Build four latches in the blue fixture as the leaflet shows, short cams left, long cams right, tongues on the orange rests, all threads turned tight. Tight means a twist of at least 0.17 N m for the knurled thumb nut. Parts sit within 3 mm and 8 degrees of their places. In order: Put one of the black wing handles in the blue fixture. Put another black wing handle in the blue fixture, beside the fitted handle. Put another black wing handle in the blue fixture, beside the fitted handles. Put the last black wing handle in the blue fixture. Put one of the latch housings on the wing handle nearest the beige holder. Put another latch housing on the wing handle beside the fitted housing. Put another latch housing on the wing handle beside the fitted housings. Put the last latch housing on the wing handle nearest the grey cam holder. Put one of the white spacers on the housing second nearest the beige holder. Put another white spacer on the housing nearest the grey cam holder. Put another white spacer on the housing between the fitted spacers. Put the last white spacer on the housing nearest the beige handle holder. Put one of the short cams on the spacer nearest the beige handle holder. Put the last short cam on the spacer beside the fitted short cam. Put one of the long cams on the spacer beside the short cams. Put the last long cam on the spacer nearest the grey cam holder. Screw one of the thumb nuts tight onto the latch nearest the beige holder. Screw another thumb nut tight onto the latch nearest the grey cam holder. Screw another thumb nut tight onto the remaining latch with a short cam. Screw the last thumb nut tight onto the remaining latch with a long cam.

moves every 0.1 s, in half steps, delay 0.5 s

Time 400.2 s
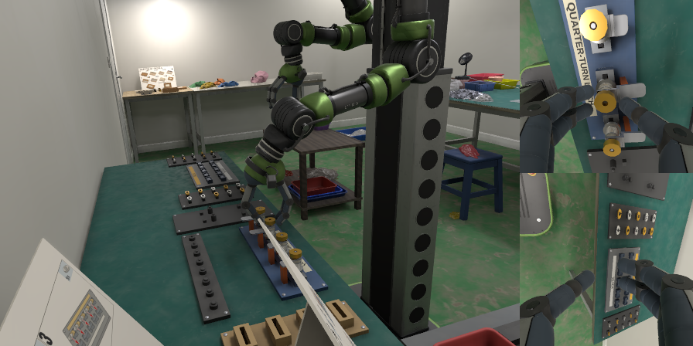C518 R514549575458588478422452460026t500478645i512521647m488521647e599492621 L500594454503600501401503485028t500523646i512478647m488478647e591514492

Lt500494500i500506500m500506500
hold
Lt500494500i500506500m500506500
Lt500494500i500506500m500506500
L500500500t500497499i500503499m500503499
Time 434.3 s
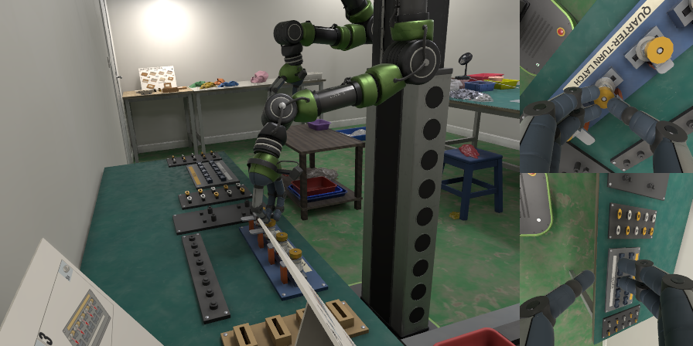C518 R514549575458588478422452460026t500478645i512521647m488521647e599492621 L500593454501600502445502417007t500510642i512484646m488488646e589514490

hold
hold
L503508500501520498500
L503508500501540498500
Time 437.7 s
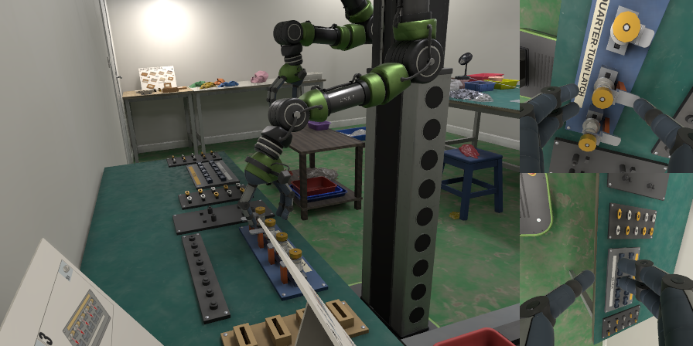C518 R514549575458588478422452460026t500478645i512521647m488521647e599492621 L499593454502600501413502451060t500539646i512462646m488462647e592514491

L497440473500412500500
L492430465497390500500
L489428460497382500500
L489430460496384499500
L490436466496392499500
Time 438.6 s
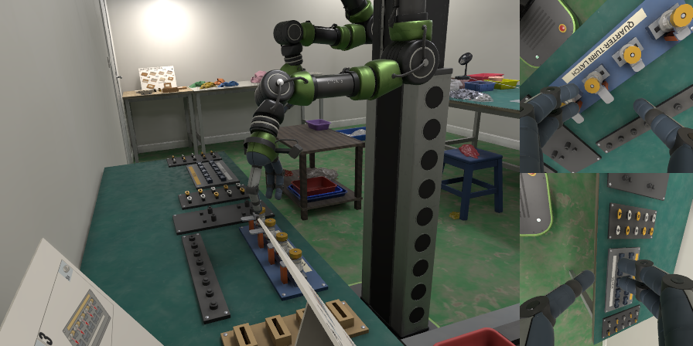C518 R514549575458588478422452460026t500478645i512521647m488521647e599492621 L499579448500600502463502407060t500539646i512462646m488462647e588514489

hold
hold
hold
hold
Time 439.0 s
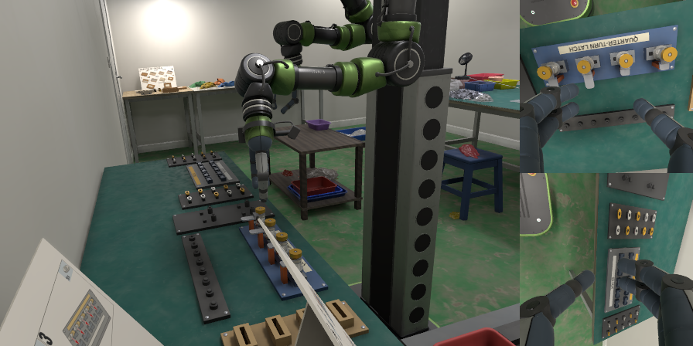C518 R514549575458588478422452460026t500478645i512521647m488521647e599492621 L497570443499600500509500400060t500539646i512462646m488462647e579514487

hold
hold
hold
hold
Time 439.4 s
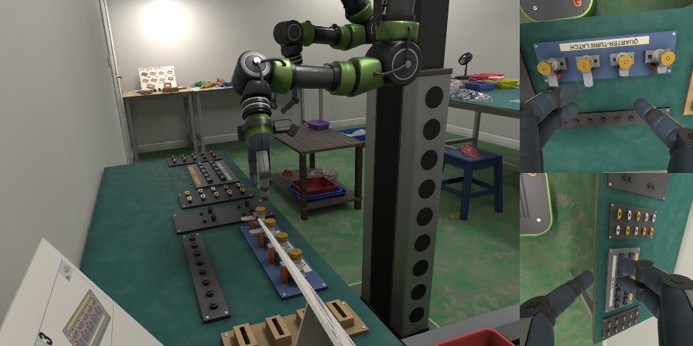C518 R514549575458588478422452460026t500478645i512521647m488521647e599492621 L497570443500600501513501401060t500539646i512462646m488462647e577514486

hold
hold
hold
hold
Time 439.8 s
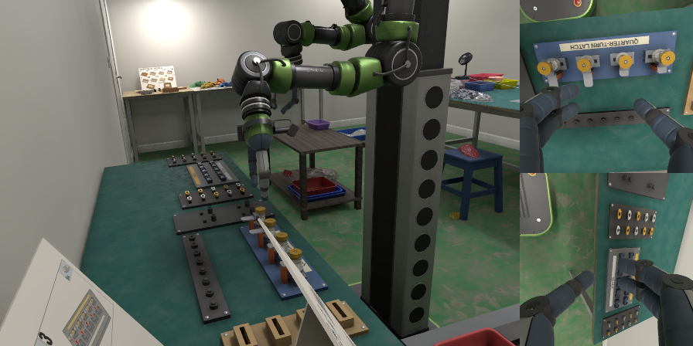C518 R514549575458588478422452460026t500478645i512521647m488521647e599492621 L497570443500600501513501401060t500539646i512462646m488462647e577514486

hold
hold
hold
hold
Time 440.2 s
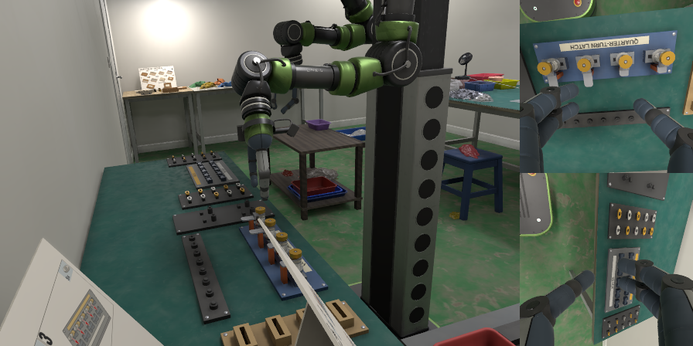C518 R514549575458588478422452460026t500478645i512521647m488521647e599492621 L497570443500600501512501401060t500539646i512462646m488462647e577514486

done
